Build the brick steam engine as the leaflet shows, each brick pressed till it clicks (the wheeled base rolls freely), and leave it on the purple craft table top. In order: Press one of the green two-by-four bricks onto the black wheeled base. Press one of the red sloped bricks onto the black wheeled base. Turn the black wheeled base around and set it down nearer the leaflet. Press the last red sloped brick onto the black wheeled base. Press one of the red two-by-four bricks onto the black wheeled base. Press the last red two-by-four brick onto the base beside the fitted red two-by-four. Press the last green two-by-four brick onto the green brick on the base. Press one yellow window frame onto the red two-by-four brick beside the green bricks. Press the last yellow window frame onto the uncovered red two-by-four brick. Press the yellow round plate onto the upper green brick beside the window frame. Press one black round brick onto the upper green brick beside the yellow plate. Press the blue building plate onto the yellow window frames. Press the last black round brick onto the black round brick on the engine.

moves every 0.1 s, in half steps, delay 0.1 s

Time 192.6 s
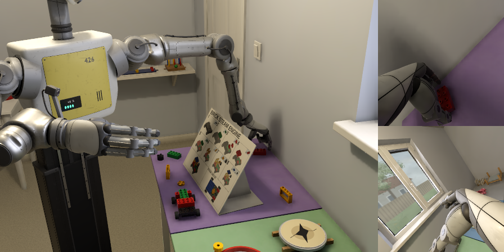C524 R472580432584525547552483416104t509490633i525612635m507613635r489613631e344621431 L579711662501600500400501503050t511494634i517403636m506453580r489456571e527581643

L498506499t501496500i500503500
Lt501496500i500503500
Lt501496500i500503500
Li500504500
Lt501497500i500504500
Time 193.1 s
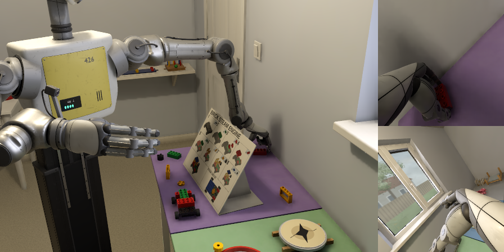C524 R472581432584525547552483416104t509490633i525612635m507613635r489613631e344621431 L579714662501600500400501503041t512488634i517408636m506453580r489456571e527584642

Lt500502500i500499500
Lt501486499i501514499m500500498r500500499
Lt502470495i502529495m500500496r500500497
Lt504459489i504540489
Lt503460490m500500497r500500497
L498494499t503459488i504541488m500500497r500500497
L502474499t504459488m500500497r500500497
